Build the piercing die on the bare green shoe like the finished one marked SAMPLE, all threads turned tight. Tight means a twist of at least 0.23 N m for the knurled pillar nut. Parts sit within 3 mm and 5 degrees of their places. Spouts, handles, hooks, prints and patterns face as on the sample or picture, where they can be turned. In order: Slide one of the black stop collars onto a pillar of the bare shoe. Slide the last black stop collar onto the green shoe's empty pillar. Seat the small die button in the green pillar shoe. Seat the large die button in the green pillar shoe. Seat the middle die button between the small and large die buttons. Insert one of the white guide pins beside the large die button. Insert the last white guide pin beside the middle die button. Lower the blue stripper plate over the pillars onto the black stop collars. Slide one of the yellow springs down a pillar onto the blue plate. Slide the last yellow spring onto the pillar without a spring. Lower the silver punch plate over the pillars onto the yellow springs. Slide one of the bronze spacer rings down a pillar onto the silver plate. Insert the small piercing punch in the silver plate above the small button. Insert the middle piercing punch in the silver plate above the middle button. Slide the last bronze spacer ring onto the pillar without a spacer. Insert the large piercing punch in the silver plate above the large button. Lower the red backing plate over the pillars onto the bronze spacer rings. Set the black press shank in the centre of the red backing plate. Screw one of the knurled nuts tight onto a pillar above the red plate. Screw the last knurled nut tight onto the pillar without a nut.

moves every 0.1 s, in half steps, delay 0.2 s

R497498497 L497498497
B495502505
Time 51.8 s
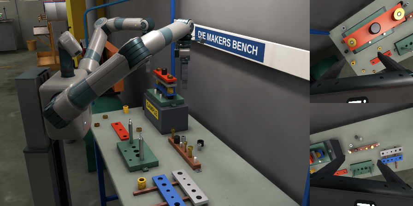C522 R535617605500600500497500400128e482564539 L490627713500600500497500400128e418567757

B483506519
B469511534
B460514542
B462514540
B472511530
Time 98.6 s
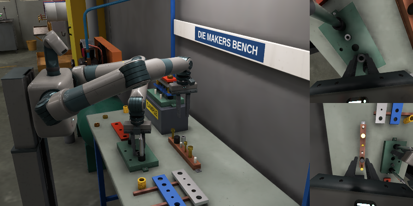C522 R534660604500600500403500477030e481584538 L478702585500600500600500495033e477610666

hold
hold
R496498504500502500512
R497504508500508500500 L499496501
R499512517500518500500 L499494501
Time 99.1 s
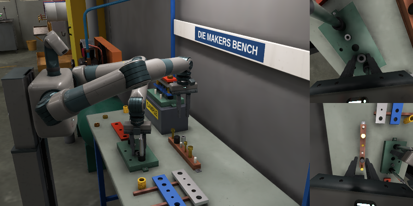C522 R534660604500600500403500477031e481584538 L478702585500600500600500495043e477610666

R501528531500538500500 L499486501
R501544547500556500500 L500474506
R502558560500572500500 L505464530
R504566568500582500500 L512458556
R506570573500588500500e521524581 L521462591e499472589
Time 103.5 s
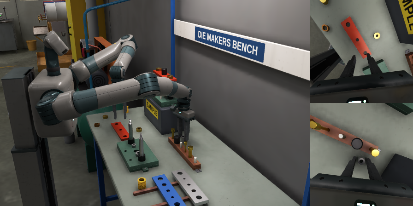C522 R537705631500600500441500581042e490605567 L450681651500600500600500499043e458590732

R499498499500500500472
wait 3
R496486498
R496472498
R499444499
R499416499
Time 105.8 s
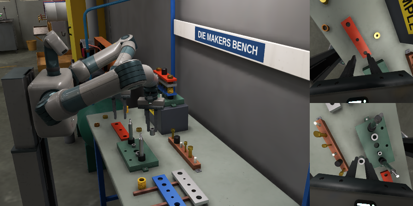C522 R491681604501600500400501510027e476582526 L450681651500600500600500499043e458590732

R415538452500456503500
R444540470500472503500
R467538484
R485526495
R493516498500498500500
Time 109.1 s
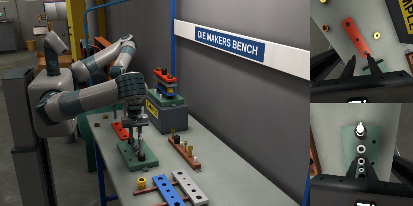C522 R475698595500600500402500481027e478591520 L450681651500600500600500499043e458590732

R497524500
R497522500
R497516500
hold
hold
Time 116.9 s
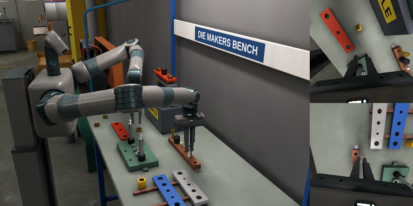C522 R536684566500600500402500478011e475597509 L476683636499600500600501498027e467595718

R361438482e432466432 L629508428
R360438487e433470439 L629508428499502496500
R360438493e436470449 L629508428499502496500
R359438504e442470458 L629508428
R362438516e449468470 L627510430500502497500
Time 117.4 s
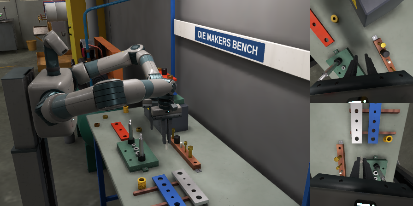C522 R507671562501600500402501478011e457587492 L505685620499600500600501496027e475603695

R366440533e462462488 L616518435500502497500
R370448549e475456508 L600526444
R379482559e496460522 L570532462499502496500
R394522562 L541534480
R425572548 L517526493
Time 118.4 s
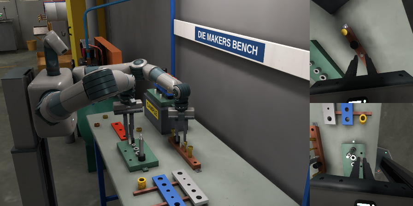C522 R469676574500600500403500478011e458583495 L532694604500600500600500495027e479615670

R496538504
R497520503
L497498503
hold
hold
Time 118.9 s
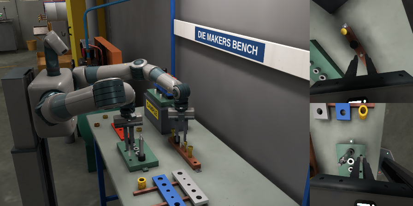C522 R469688574500600500403500477011e462589496 L532694604500600500600500495027e479615670

hold
hold
hold
L497498505
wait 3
L497496503
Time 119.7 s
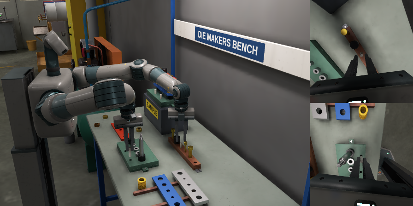C522 R469688574500600500403500478011e462589496 L532694604500600500600500495027e479615671

hold
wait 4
R499508501 L498504504
R499518501 L498512504
R497526503 L498522504
R497526503e515528502 L500528503
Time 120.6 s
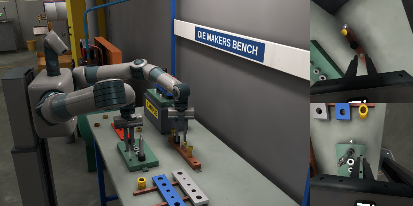C522 R469689574500600500403500478011e462589496 L532694605500600500600500495027e479615671

R497524503e514534498 L499526501
R499520501e512536495 L499522501
R499514501e509528495
Re506518498
L496500501
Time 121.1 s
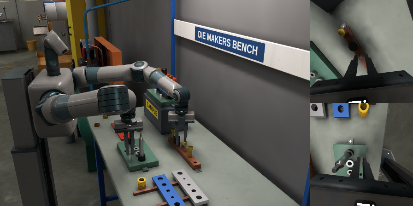C522 R469694574500600500403500478011e464594496 L532699605500600500600500495027e479618671

hold
hold
L499498501500500500473
hold
hold
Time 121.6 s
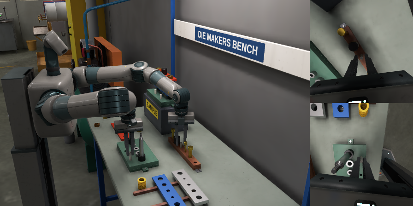C522 R469694574500600500403500478011e465596495 L532700605500600500600500495013e479618671

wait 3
R499508501
R499514501
R499522501
R496526501
R497530500
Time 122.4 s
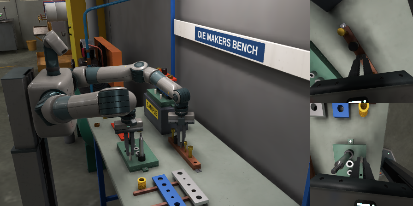C522 R469695574500600500403500478011e465596496 L532700605500600500600500495011e479619670

R497530500
hold
hold
hold
R497506503
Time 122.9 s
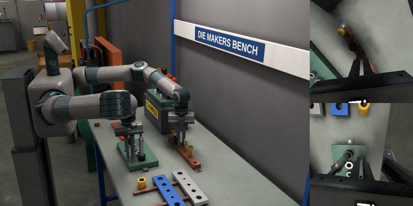C522 R469698574500600500403500477011e466599496 L532700605500600500600500495011e479619670

R497500503499500501510
hold
R499498501
hold
hold
hold
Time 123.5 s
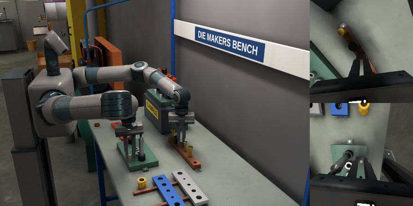C522 R469699574499600500403499477021e467599496 L532700605500600500600500495011e479618670

R497494503
R497484503
R497468503
R499440501e478464490 L497498503
R497412500e465448488
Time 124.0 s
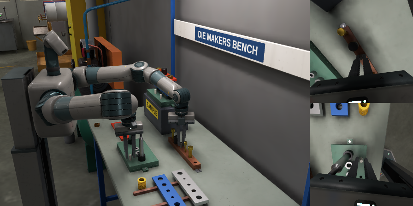C522 R469697574500600500403500477021e466597496 L532700605500600500600500495011e479618670

R499388501e458438486
R497380503e457440487
R497388503500502500500e460448488
R499404501500504500500e467458489
R500424497500506500500
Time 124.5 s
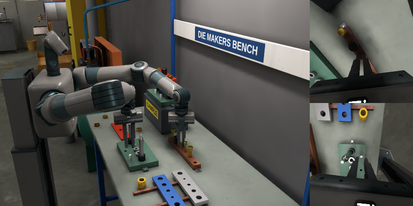C522 R469678574500600500403500478021e458586493 L532700605500600500600500495011e479619671

R505440493500512500500
R509454484500524500500
R516462475500540500540 L497496503
R525476462500560500540e469500474 L497486503
R534490451497574500540e471506470 L497474503
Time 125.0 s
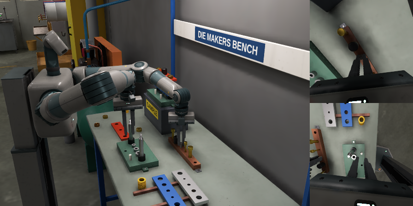C522 R470665572500600500401500486021e452581490 L532700605500600500600500495011e479618671

R542508444497584500515e474514467 L496458501
R543520440499590499500e476522467 L493448501
R543530440499592499500e481530466 L475446498
R542536439500592500500e488550462 L448448495
R542538439500592500500e491554465 L413458492500498500500
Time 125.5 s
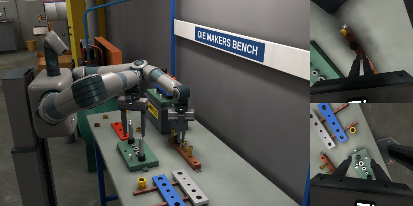C522 R477664563500600500406500533075e447583485 L532695605500600500600500495011e479616671

R542538439499592499500e492562464 L386466489
R543538440499592499500e493560468 L368476486
R543538440499592499500 L358480484500498503500
R542538439499592499500 L355484484
R542538439499590499500e491548478 L352484484500498503500
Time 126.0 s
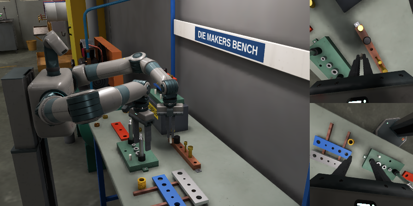C522 R487673549500600500451499587075e443596476 L513686602501600500600499495011e477604680

R542536439499590499500e491544481 L352484484500498503500
R543536440499592499500e494540484 L352484484500496503500
R545538439499592499500e495530488 L354486486
R543538440500592500500e496528490 L355490484
R542538439499592499500e499538490 L368502486
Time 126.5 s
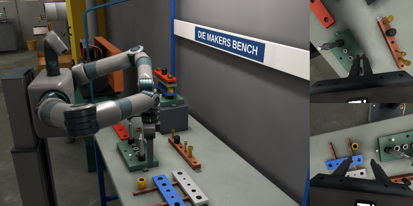C522 R496681537500600500513500599075e441604472 L484683599501600500600499497011e475596681

R542538439499592499500 L387512488501498501500
R542540439499592499500 L423524491
R543544440499590499500 L456530496
R542548444500584500500 L480526499499500501500
R536550450499576499500 L491518502
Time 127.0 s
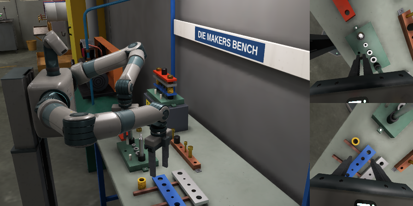C522 R505689524500600500570500571075e440610470 L462685596500600501600500499011e474593676

R525548465499554499500
R513542478499534499500
R505530490
R500518497
hold
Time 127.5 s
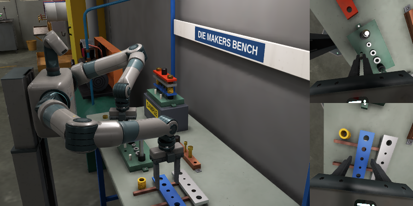C522 R511699516500600500593500536075e441614470 L460688596500600500600500498011e474595676

hold
hold
hold
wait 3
R500506503 L499508501
R503516503 L499518501
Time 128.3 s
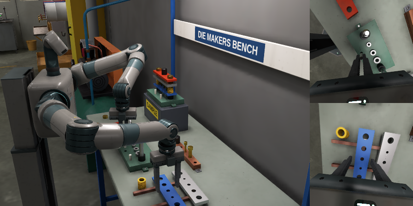C522 R511701515500600500594500535075e441615470 L460688596500600500600500498011e474595676

R503526503 L499524501
R503526503e512522505 L499526501
R500520503e507518502 L497524503
L497520503
L497512503
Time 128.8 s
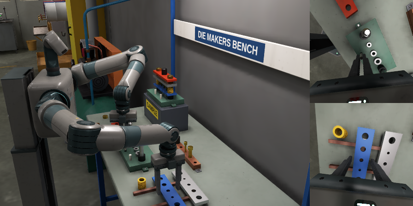C522 R512705516500600500594500535075e443617470 L461693596500600500600500498011e475598675

hold
hold
R499498501500500500460
R499498501500500500460
R499496501500500500460
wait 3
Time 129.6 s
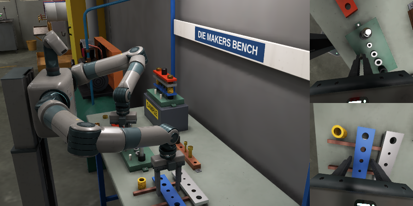C522 R512706516500600500594500535075e443617470 L461694596500600500600500498011e475598675

R497498503500500500460
R496498501500500500490
R497498503500500500490
R497498503500500500490
hold
R499498501
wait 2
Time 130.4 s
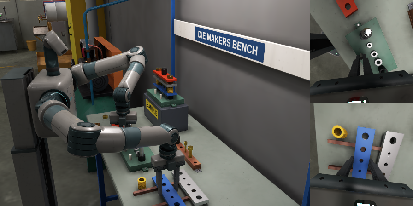C522 R512706516500600500594500535060e443617470 L461694596500600500600500498011e475598675

hold
hold
L497502503
L497500503500500500511
L497498503
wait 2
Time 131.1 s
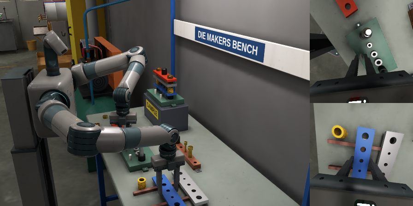C522 R512706516500600500594500535060e443618470 L461694596500600500600500498022e475599675

hold
hold
L499496501
L499488501
L499478501
L499472501
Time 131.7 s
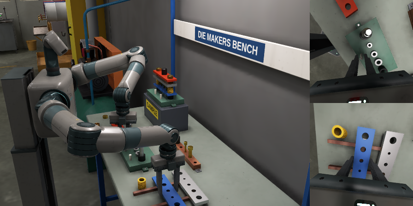C522 R512706516500600500594500535060e443618470 L461693596500600500600500498022e475598675

L497470503e493480501
L497478503
hold
hold
L499498501500500500478
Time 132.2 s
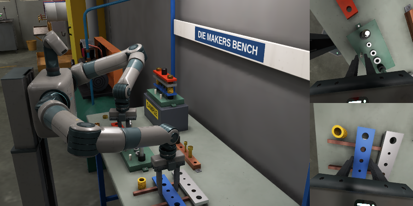C522 R512706516500600500594500535060e443618470 L460689596500600500600500499022e474595676

hold
hold
hold
hold
L497504500
L497512500
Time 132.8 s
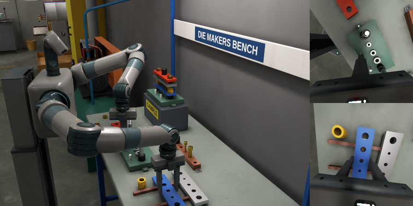C522 R512706516500600500594500535060e443618470 L461689596500600500600500499000e474595676

L499520501
L497524503
L498528504
L497534503
L498540504
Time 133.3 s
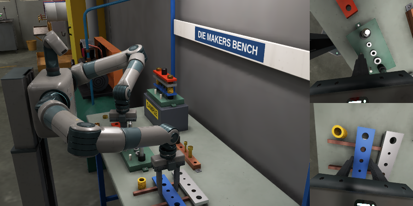C522 R512706516500600500594500535060e443618470 L461691596500600500600500498000e475596675

L498546504
L498552504
L498554504
L498548504
hold
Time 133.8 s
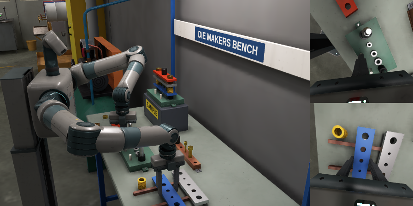C522 R512706516500600500594500535060e443618470 L461694596500600500600500498000e475599674

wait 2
R499486501 L497526505
R499470501 L497518505
R501438501 L497508505
R500404503 L497498505
R498370504 L497488505
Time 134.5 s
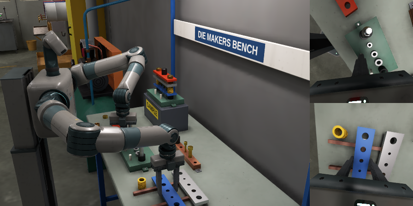C522 R511706515500600500594500535060e443618470 L461695596500600500600500498000e475599674

R495354507500496500500e491454502 L497472505
R489352521499480499500e495448507 L497442503
R482360537499462499500e503448513 L496414501
R473386556499440499500e508456515 L496388501
R468414569500426500500e516466518 L496370504
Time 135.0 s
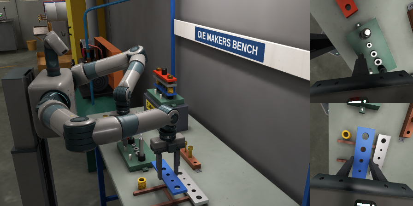C522 R511681517500600500592500540060e440609470 L461690596500600500600500499000e474594676

R461442577500416500500e519476518 L496366520
R461460580500414500500e523482520 L493374541500500500540
R461472580500414500500e523482520 L490406576500500500540
R460476581500412500500e526482523 L486442608500500500540
R460480581500412500500e527482524 L486482632500500500521
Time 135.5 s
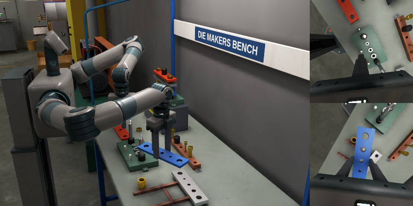C522 R505667530500600500559500581060e443604473 L460665599500600500600500499016e468581685

R460480581500412500500e528484526 L486508641
R460480581500412500500e531484529 L484522642
R460482578500414500500e534484532 L483528641501502501500
R460480578500412500500e536482535 L483528641
R460480578500412500500e537484536 L484528642
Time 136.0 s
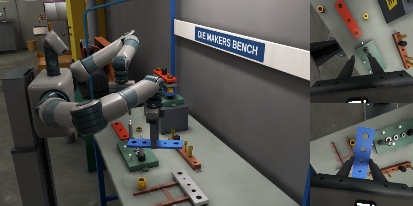C522 R498664545500600500506500600060e447601477 L459662623500600499600500499052e464581707

R460480581501412501500e539482541 L484528642
R460482581501414501500e540484542 L483528643
R461480580500414500500e541480546 L483530643
R460480578500412500500e542482551 L484530642
R460480578500412500500e544482552 L483528641
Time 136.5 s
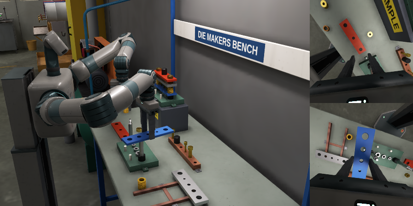C522 R490662562500600500441500581060e456597486 L456669654500600499600500498052e451590741

R458482580500412500500e545484557 L484528642501502499500
R458482580500414500500e545484559 L484528642
R458482580500412500500e544486562 L483528641
R460484578500412500500e544488565 L483528641
R461488577500414500500e544490568 L483528641
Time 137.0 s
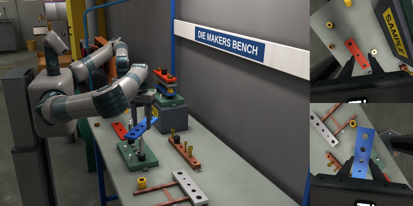C522 R483659578500600500405500531060e465593497 L454675682500600499600500497052e429602767

R463498573500418500500e544498565 L483528641
R466506565500428500500e542504562 L483528641
R476516545501448501500e531510544 L485528639
R484524525501470501500e521516524 L485528639503502500500
R494520508e511514509 L486530638
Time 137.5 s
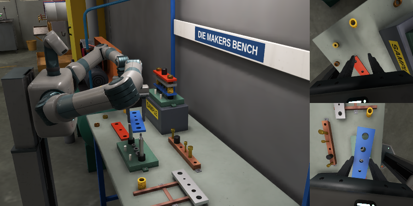C522 R476659593500600499403500474060e473593510 L451681711500600499600500497052e400615782

R497512500e505510503 L485534634
Re503504503 L486544614
L486554590
L492554555
L494546527
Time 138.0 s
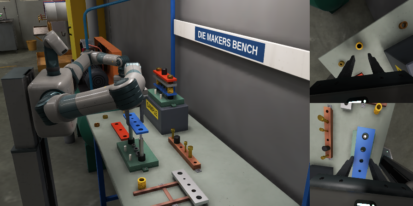C522 R475663595500600500406500465060e475595511 L448688738500600499600500496052e377625787

L497530508
L497516500
L499506499
R496492498
hold
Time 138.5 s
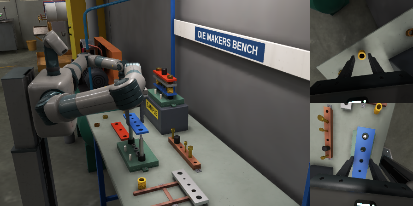C522 R475664595500600500406500465060e475595511 L448696743500600500600500496052e375627787

hold
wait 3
R499494496 L498496494
R498494494 L499496493
hold
hold
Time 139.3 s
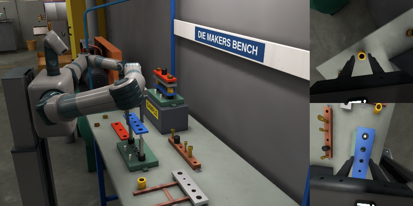C522 R475663596500600500406500465060e475595511 L448696743500600500600500496052e375627787

hold
hold
R497504497 L499506499
R497514497 L500516497
R497526497 L500526497
R497532497 L499534496
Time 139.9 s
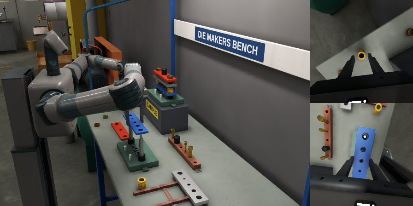C522 R475664595500600500406500465060e475595510 L448697742500600500600500496052e376627787

R496536498 L497534497
R496540498 L497528497
R496550498e511528504 L496518498
R497562497e512536505 L499508499500500500460
R497574497e514544504 L499500499500500500460
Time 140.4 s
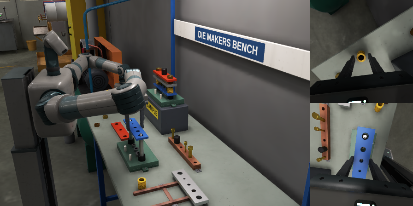C522 R475673595500600500406500465060e477601510 L448703742500600500600500496052e376628787

R497580497e515552505 L499498499500500500460
R496576498e514550504 L499498499500500500490
R496564498e511542504 L499498499500500500490
R496546498e508534503 L496498498500500500490
R499528499e505522503
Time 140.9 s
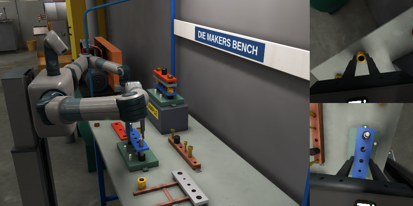C522 R475689595500600500406500465060e480610511 L448704742500600500600500496035e376628787

R497512497e503512503
Re500502500
hold
L499498499
hold
